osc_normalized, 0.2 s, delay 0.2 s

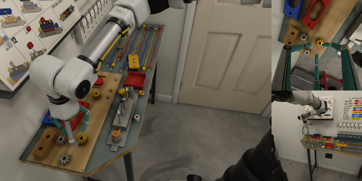R 615 2 72, 6 0 -100, -100 3 -6, 47, tips 0 -29 200, 26 15 200, -26 15 200. Base. Camera 314 303 663, 17 -67 -72, -98 -21 -3

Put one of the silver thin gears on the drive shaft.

[0.037, 0.091, -0.064, 0.000, 0.000, 0.000, 0.46, 0.000, 0.000, 0.000, 0.000, 0.000, 0.000, 0.000, 0.000, 0.000, 0.000, 0.000, 0.000]
